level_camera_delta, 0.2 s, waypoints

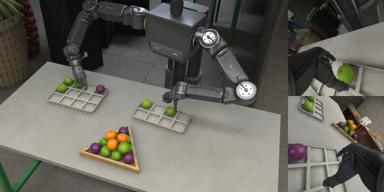R -327 1092 1410, 0 100 -1, 49 -1 -87, 48, tips 13 -2 105, 13 81 106, 5 37 62, -8 33 55, -18 33 50. L 159 1117 1272, -1 100 0, 43 0 -90, 47, tips 13 1 105, 12 -80 105, 5 -37 62, -8 -33 55, -18 -33 50. Base. Camera 1191, 1 64 77, 100 -1 0

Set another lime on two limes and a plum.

R470514559501481500501t500499500i500500500m500500500r500500500l500500500 L500500500500500500501t499501500i500500500m500500500r500500500l500500500 B500500500
